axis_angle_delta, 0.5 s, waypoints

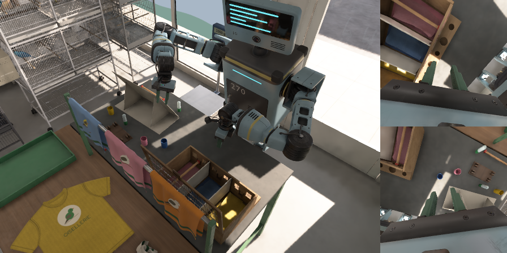R 437 -277 331, 20 0 -98, 56 -82 12, 34. L 371 69 231, 2 -8 -100, -96 -28 0, 35. Base. Camera 1109 566 1242, -50 -48 -72, -69 72 0

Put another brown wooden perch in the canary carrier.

right position: -0.1 -0.1 0.1; rotation: -0.38 0.37 -0.85 0.2
left position: -0.1 -0.1 0.0; rotation: 0.85 -0.52 -0.13 0.1
base: -1.0 -3.8 -0.5
